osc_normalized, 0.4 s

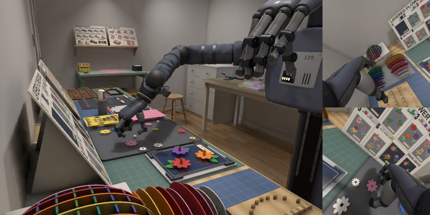R 633 -247 35, 0 0 -100, 100 4 0, 28, tips 16 17 107, 16 77 107, 7 44 74, -10 40 66, -22 39 60. L 563 206 314, 0 0 -100, -100 0 0, 96, tips 15 12 123, 21 -106 124, 4 -106 125, -13 -107 122, -28 -104 102. Base. Camera 896 445 345, -46 -85 -26, -88 48 2

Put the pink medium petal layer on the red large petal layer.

[0.010, -0.027, -0.070, 0.001, -0.007, -0.029, 0.42, 0.000, 0.000, 0.000, 0.000, 0.000, 0.000, 0.000, 0.000, 0.000, 0.000, 0.000, 0.000, 0.000, 0.000, 0.000, 0.000, 0.000, 0.000, 0.000, 0.000, 0.000, -1.00, 0.000, 0.000, 0.000, 0.000, 0.000, 0.000, 0.000, 0.000, 0.000, 0.000, 0.000, 0.000, 0.000, 0.000, 0.000, 0.000, 0.000, 0.000]
